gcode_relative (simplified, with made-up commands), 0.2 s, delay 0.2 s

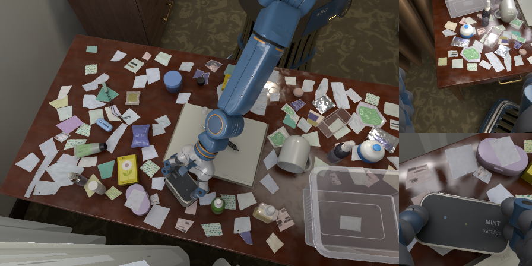R 423 -743 62, 12 -68 -73, -97 -23 6, 77, tips 0 -50 116, 15 44 118, -16 54 117. L 427 61 319, 47 -61 -64, -80 -61 0, 115, tips 0 72 116, 15 -71 117, -15 -71 117. Camera 610 -767 825, -34 17 -92, 53 85 -4

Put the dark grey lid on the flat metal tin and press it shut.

T1 G91 G1 X0.4 Y-0.5 Z-6.3 A0.0 B0.0 C0.0 S61.8
